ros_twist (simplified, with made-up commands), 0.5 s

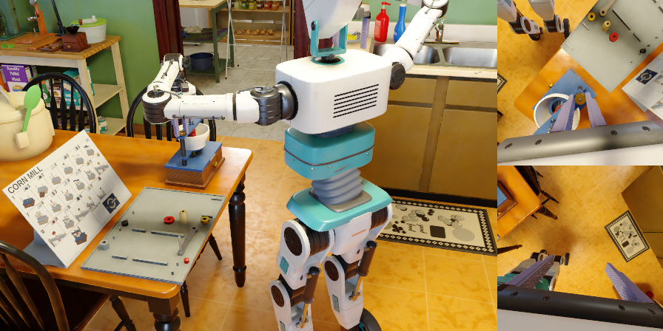R 364 -355 1215, 0 0 -100, 0 -100 0, 128. L 479 335 995, 0 0 -100, -11 99 0, 27. Base. Camera -1022 916 1732, 76 -43 -49, -51 -86 -3

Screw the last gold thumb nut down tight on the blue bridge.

right_twist: {linear: {x: 0.000, y: 0.000, z: 0.000}, angular: {x: 0.00, y: 0.00, z: 0.00}}
right_gripper: {position: 0.128}
left_twist: {linear: {x: 0.001, y: 0.001, z: 0.000}, angular: {x: 0.01, y: -0.01, z: -0.91}}
left_gripper: {position: 0.038}
cmd_vel: {linear: {x: 0.000, y: 0.000}, angular: {z: 0.000}}
